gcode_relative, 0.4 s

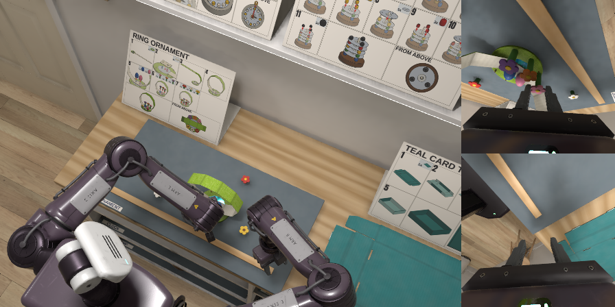R 396 -279 927, -13 -22 -97, 87 -50 0, 50. L 482 39 872, 39 36 -85, -68 74 0, 29. Base. Camera -43 -370 2398, 43 23 -87, 46 -89 -1

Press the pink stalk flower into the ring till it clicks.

T1 G91 G1 X0.4 Y0.1 Z-0.1
T2 G91 G1 X0.0 Y-0.9 Z-7.4 A0.0 B0.0 C0.0 S0.0
